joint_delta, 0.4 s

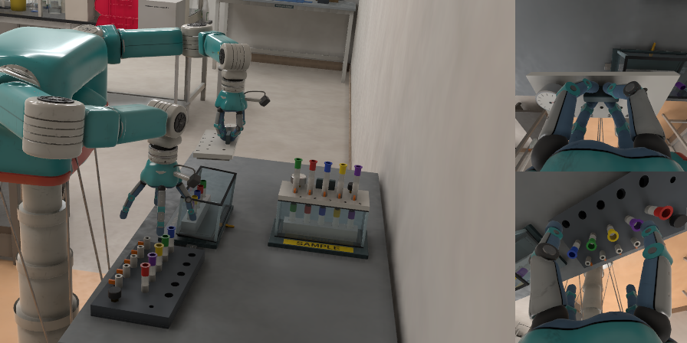R joints 73 77 -72 128 -88 82 54, 353 -287 961, -4 0 -100, -98 -22 3, 126, tips 0 -72 124, 72 0 123, 0 73 123, -72 0 123. L joints 87 43 -71 95 -85 92 22, 466 127 1016, -1 0 -100, 67 -74 -1, 13, tips 0 13 122, 14 0 122, 0 -14 122, -13 0 122. Torso joints 459. Base. Camera 564 -1541 1555, -1 93 -36, 100 4 8

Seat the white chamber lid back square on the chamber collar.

R569307493394515544662500t500500500i500500500m500500500r500500500 L460632519552510502403487t500473480i462500465m500538464r537500465 T499 B500500500
